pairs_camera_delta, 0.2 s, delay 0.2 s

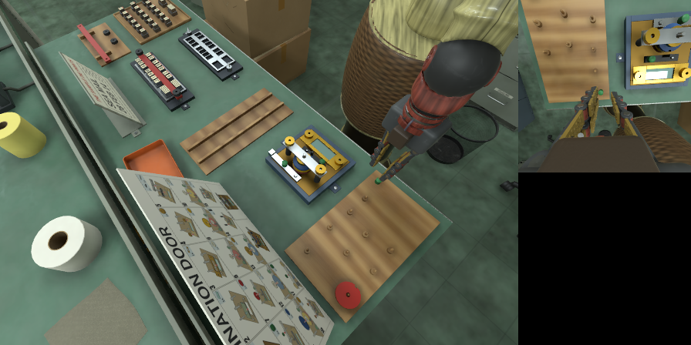R 285 -17 601, 4 46 88, -62 -68 39, 27. Base. Camera 635, -4 -47 -88

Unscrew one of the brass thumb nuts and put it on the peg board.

position x=-94 y=-16 z=-26 rotation rx=+0.5 ry=+1.9 rz=+3.2 grip=+10 | base forward=+0 left=+0 turn_left=+0.0
